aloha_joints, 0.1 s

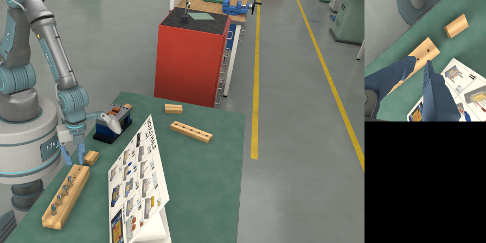R joints 30 20 124 3 36 19, 405 -209 110, 1 2 -100, 78 63 2, 23. Torso joints 195. Base. Camera 906 -1093 924, -14 83 -53, 97 23 11
[0.524, 0.345, 2.168, 0.044, 0.629, 0.331, 0.25, 0.195, 0.000, 0.000, 0.000]

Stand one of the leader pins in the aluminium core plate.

[0.600, 0.396, 2.095, 0.007, 0.647, 0.177, 0.25, 0.195, 0.000, 0.000, 0.000]
